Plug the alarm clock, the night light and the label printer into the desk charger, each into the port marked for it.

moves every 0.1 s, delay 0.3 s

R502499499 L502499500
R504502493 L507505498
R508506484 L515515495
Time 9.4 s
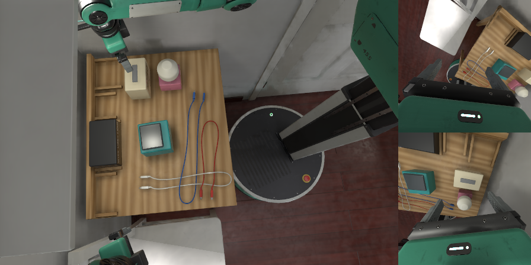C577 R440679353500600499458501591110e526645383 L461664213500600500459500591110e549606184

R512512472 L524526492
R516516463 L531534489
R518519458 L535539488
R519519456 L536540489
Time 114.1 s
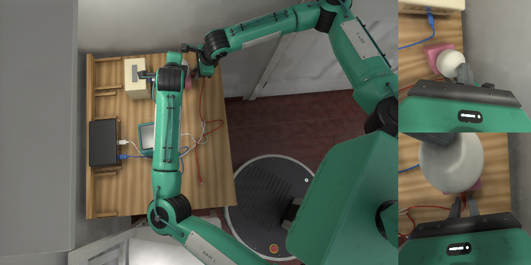C577 R494734363466594497490500600019e603676387 L477709363499574567516434573000e478685235

R515486453510474497500 L493494449500500500540e480504456
R515491452510473498500 L493500446500500500525
R515493453510474499500e485495498 L493500446
R516494452510474500500e482494497 L494500446
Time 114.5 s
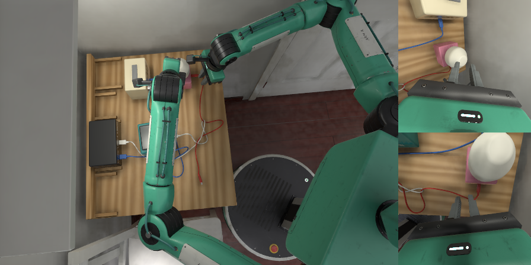C577 R501725349469595498464491593019e605672388 L476699349499574567516434573036e472683226

R515495451510473501500 L494500446
R514496451510473502500 L494500445
R514496451510474502500 L494500445
R514496451510474503500 L494500446
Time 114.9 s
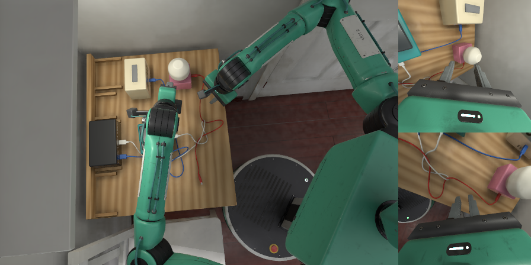C577 R508722330470595501432478570019e599669387 L473699327499574567517434573050e465686205

R514496451509474504500 L494500446e500499447
R514498453508474505500 L494500446e502496445
R512498456507476505500 L493500446
R510499465506481504500 L494500446
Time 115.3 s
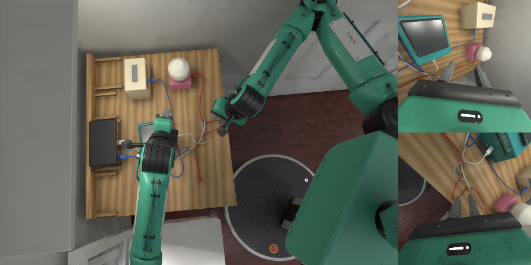C577 R513720309465594502412466534019e588669384 L471700304499574567516434573050e463688183

R507499475504487504500 L494500446
R504500487502493502500 L494500448
L495500452
R501499500 L496500462
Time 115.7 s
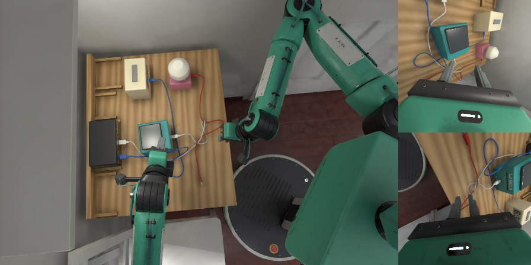C577 R518720292458591500409458502019e577669379 L468700281499574567516434573050e466686159

L498500473
L500500486
hold
hold
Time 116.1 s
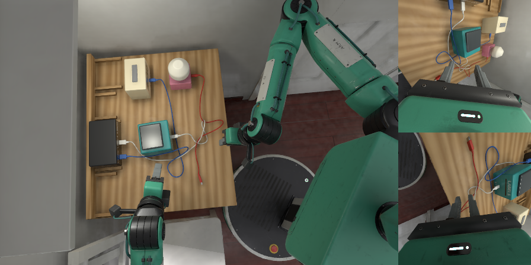C577 R519720290458591499409458498019e575669378 L466700262499574567517434573050e473683138

hold
hold
hold
R502500500 L501499501
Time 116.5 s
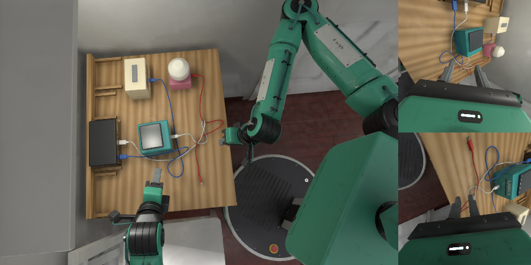C577 R519720290458591499409458498019e575669378 L466700260499574567516434574050e474681134

hold
R502499500 L502499501
hold
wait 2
B500500504
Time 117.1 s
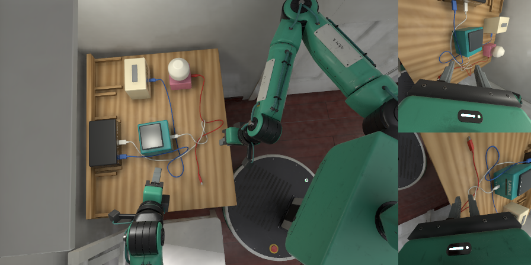C577 R519720290458591499409458498019e575669378 L466700261499574567516434574050e474682135

B500500517
B500500534
B500500550
B500500560
B500500565
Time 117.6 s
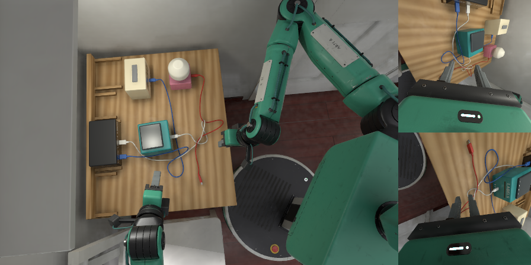C577 R517720287458591497410457495019e572669377 L465700256497575567514434574050e476682132

B500500563
B500500556
L501499501 B500500544
B500500527
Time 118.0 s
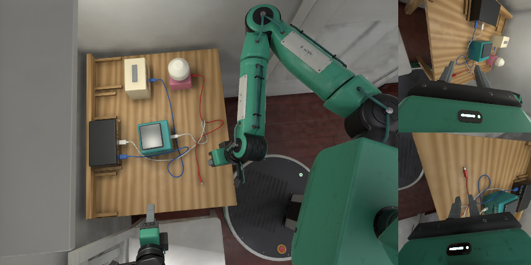C577 R508720271459591490412458479019e547669370 L462700231485574565501434575050e494682112

hold
hold
hold
hold
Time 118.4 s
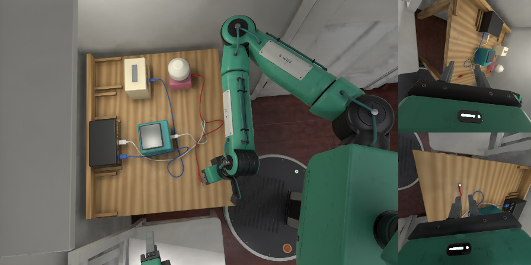C577 R504720260460591486415458469019e529669361 L463700215478574563492434575050e510682098

hold
R501507500
R500515500
R500522499
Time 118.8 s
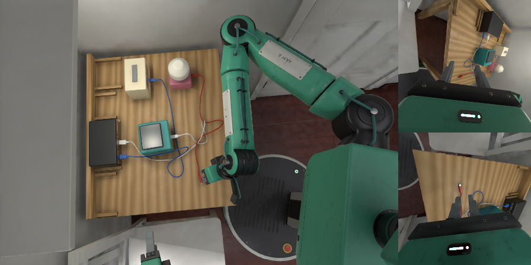C577 R504720260460591486415458469019e529669361 L463700215478574563492434575050e510682098

R501524499
R501521499
R501515500
R500507500
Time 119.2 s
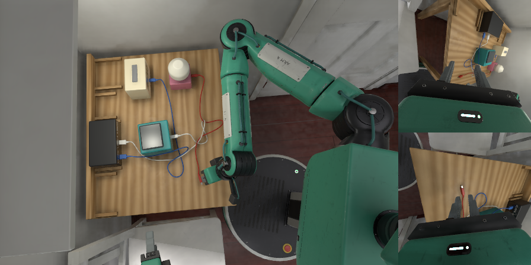C577 R503727260460591486415458469019e529673361 L463700215478574563492434575050e510682098

R501502500
hold
hold
hold
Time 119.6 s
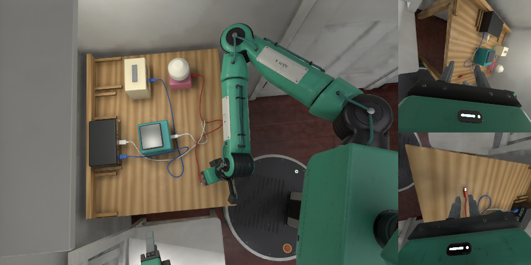C577 R503733259460591486415458469019e530678360 L463700215478574563492434575050e510682098

R497506502500502500500
R493514504500504500500
R491516505500505500500
R492515504500505500500
R493512501
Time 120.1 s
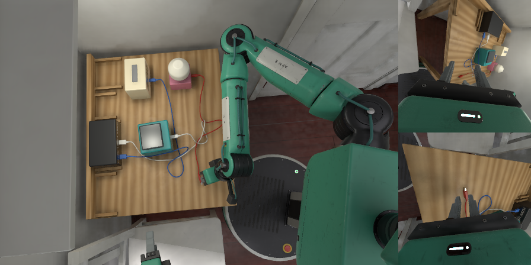C577 R502735260460591486414458471019e530678360 L463700215478574563492434575050e510682098

R495510499
R495506499
R495502499
R494500499
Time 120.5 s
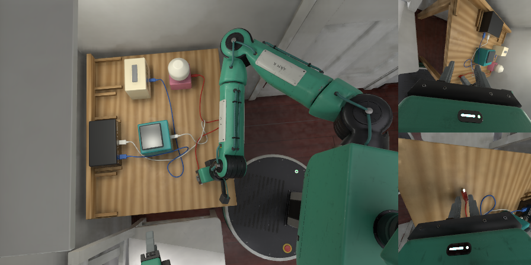C577 R498741261459591489413458476019e531682359 L463700215478574563492434575050e510682098

R494501499500500499500
R494502498502500493500
R495502498504500485497
R497503499505500482507
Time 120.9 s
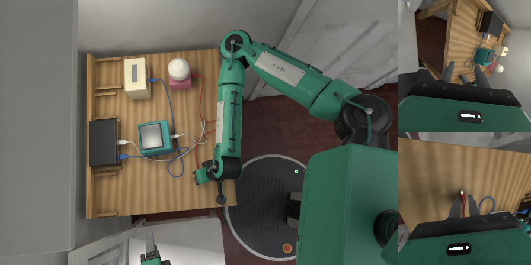C577 R496742260460591489413458476019e530683358 L463700215478574563492434575050e510682098

R499504500505500481500
R501504500505500481500
R501504500505500483500
R501503500503500490500e492497491
